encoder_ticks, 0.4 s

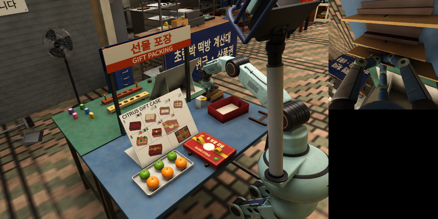R joints 14 55 52 -25 48 -59, 677 -262 47, 21 -41 -89, 52 81 -25, 0, tips 0 -6 145, 5 2 146, -9 4 146. Torso joints 221. Base. Camera -395 947 877, 70 -50 -52, -62 -78 -9
2205,2670,2645,1764,2589,1376,0,0,-6,145,5,2,146,-9,4,146,221,0,0,2048

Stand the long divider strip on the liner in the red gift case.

2206,2644,2644,1775,2614,1359,44,0,23,122,-29,-18,107,28,-16,108,221,0,0,2048
